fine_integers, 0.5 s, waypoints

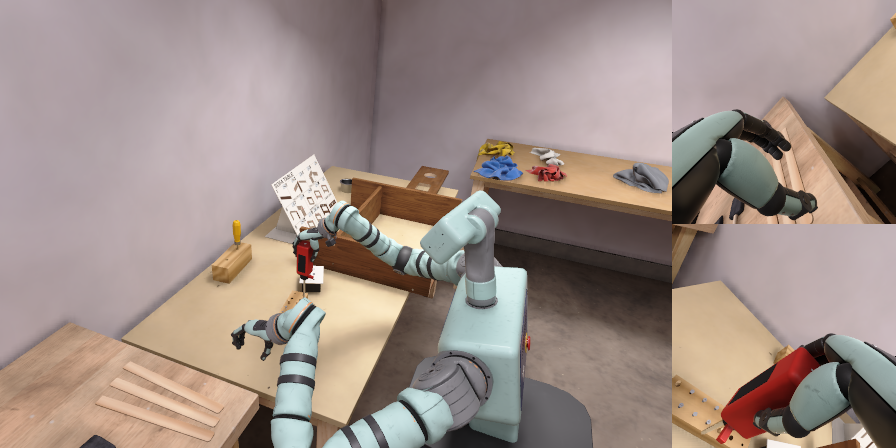R 619 -222 993, 13 1 -99, 99 0 13, 37, tips 13 14 105, 18 64 105, 3 63 105. L 537 220 1012, 26 0 -97, -97 0 -26, 48, tips 12 -9 105, 17 -70 106, 4 -69 105. Base. Camera 69 910 1787, 33 -82 -47, -92 -39 4
61886,-22155,99307,21564,21643,1445,3656,1321,1436,10483,1777,6388,10511,328,6315,10520,53679,21976,101209,-20826,20841,-2712,4825,1212,-862,10485,1736,-6952,10564,363,-6940,10539,0,0,0

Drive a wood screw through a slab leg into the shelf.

66124,-22957,96161,21607,21703,1276,2189,1403,4327,9665,1761,5395,10335,379,4944,10058,53635,21966,101229,-20826,20845,-2717,4826,1216,-855,10486,1708,-6964,10561,363,-6933,10541,-4,10,0
